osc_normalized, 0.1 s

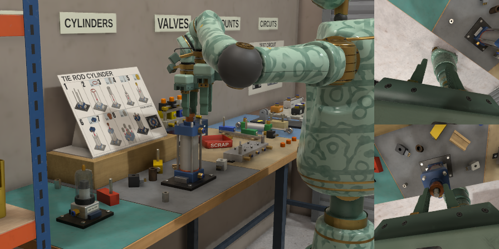R 489 32 231, 1 0 -100, -24 -97 0, 32. L 366 264 285, 0 -1 -100, 12 -99 1, 44. Base. Camera -17 1530 506, 32 -93 -20, -95 -33 0

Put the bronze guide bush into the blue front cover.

[0.000, 0.000, 0.003, 0.000, 0.000, 0.000, 0.15, 0.000, 0.000, 0.000, 0.000, 0.000, 0.000, 0.20, 0.000, 0.000, 0.000]
